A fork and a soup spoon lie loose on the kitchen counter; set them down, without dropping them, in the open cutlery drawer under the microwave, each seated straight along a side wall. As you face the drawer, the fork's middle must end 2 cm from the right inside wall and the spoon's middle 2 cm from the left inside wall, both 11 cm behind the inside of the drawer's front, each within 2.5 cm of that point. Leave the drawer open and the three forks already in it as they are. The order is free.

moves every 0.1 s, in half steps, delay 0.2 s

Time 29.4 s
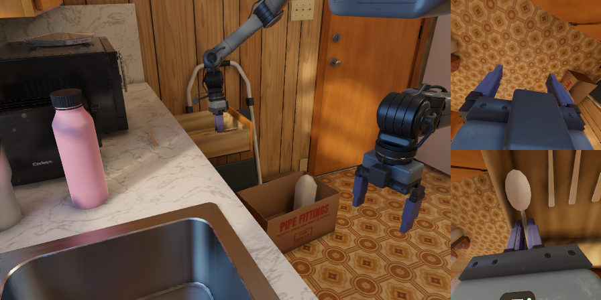C526 R490636571508598481464520591013e541521596 L576608386500600500443500582094e655562429

R500540500e501540502 L500540500e500540500
R500538500e501538502 L500538500e499540498
R500538500e501540502 L500540500e499540498
R500540500e500540500 L500540500e500540500
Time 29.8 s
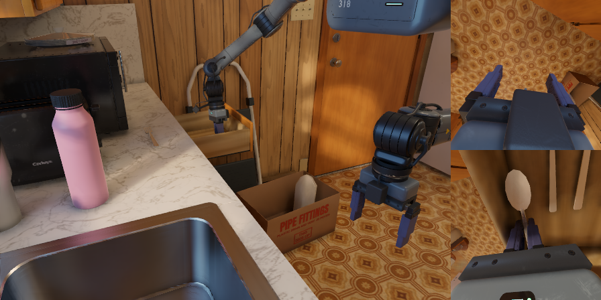C526 R490645571508598481464520591013e541530596 L576617386500600500443500582094e655571429

R500538500e501538502 L500538500e500540500
R500530500e503534505 L500530500e501540497
R500520500e503524505 L500520500e500532496
R500510500e501512502 L500510500
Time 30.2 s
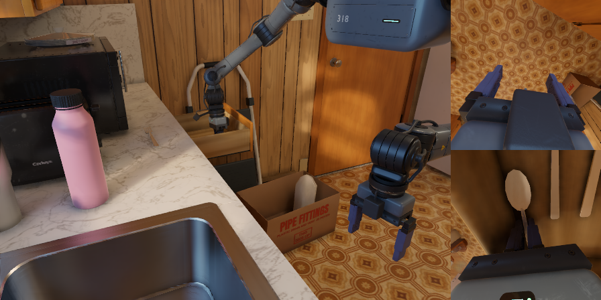C526 R490653571508598481464520591013e541538596 L576625386500600500443500582094e655580428

hold
hold
hold
R500502500500500500510
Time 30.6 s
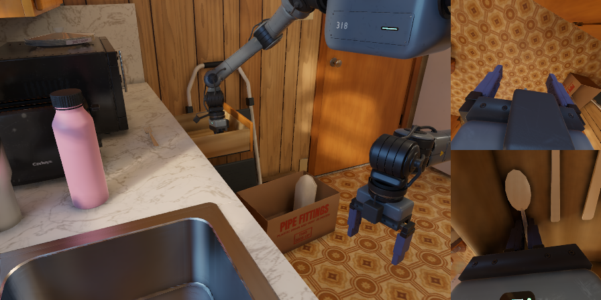C526 R490654571508598481464520591013e541540597 L576626386500600500443500582094e655582428

R500502500500500500508
hold
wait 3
R498502505500500500500
R498486508
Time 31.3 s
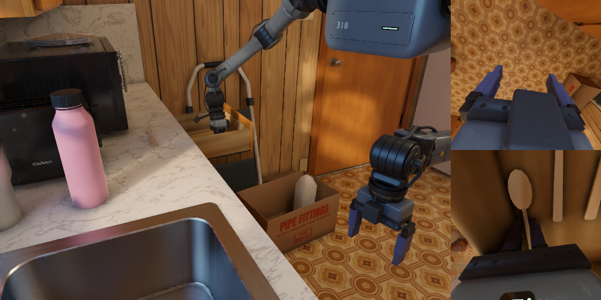C526 R490654570508598481463521591020e541540597 L576626386500600500443500582094e655582428

R497464511500500500516
R495436512500500500500 L498500501
R495414512e522460524
R493406513504506503500e542480518
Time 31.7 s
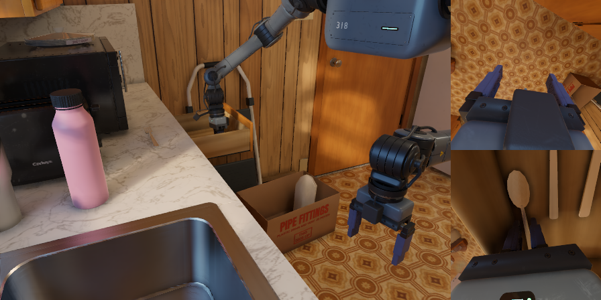C526 R490648572508598480463521591021e542534600 L576626386500600500443500582094e655582428

R493408516506512506500e550486516
R490416510509520511500
R485422506513528516500
R479426495511532517500
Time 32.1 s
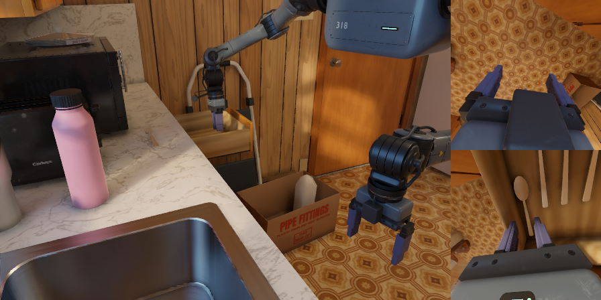C526 R488628575503599483469517593036e553530603 L576626386500600500443500582094e655582428

R472430486510532517500
R464434472509532516500
R456442458504534516500
R450452447502536515500
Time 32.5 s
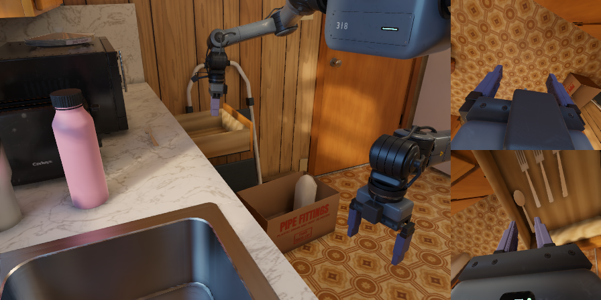C526 R483611573487599493490506599036e558529604 L576626386500600500443500582094e655582428

R448462439499536514500
R447470433495534512500e430482493
R447476429493536508500e418472493
R448480426491536505500e410472486
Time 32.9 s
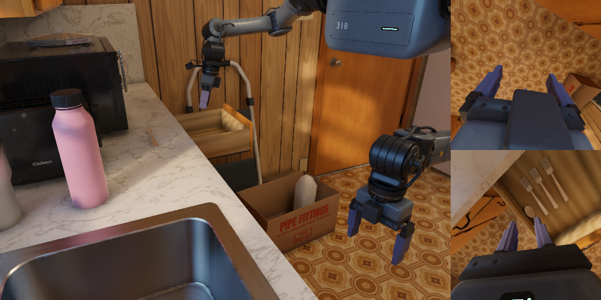C526 R472601561475597499517506598036e546528603 L576626386500600500443500582094e655582428

R448484423489536504500e403462478
R448488423488536500500
R449490425488536495500
R451492429488534491500
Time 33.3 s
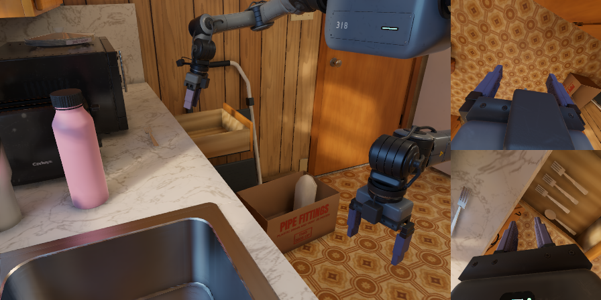C526 R461597545471596500542513590036e524518598 L576626386500600500443500582094e655582428

R455496436490532490500
R457498439491532489500
R457500435491532487500
R456504428491532484500
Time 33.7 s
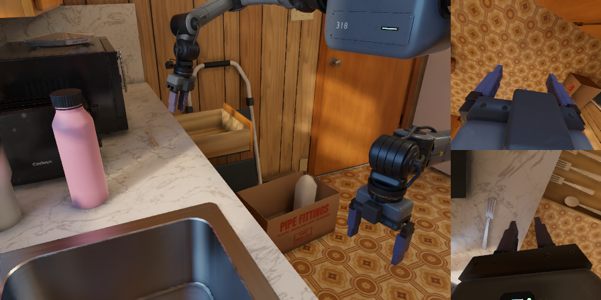C526 R450596530477597499564516575036e500493582 L576626386500600500443500582094e655582428

R456506428495532482500e434452381
R459510434497532481500e443464376
R462516439498530483500e456482383
R471526452499526487500e467502404
